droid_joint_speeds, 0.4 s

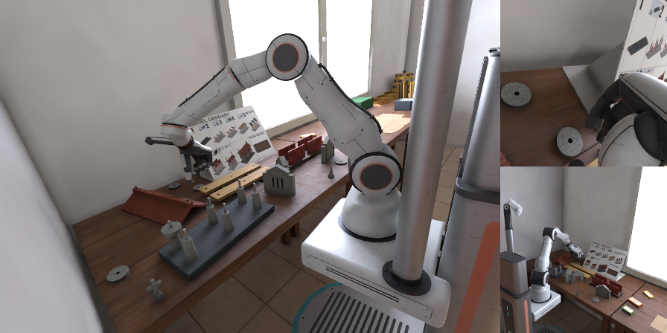R joints -22 28 89 -62 71 83, 703 132 859, 5 4 -100, 52 -85 -1, 31, tips 23 30 158, 23 103 160, 9 62 105, -14 57 94, -30 56 85. Torso joints 387. Base. Camera -101 631 1255, 64 -67 -38, -75 -65 -13

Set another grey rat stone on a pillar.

[0.06, 0.15, -0.03, -0.03, -0.12, 0.15, 0.77, 0.000, 0.000, 0.000, 0.000, 0.000, 0.000, 0.000, 0.000, 0.000, 0.000, 0.000, 0.000, 0.000, 0.000, 0.000, 0.000, 0.000, 0.000, 0.000]
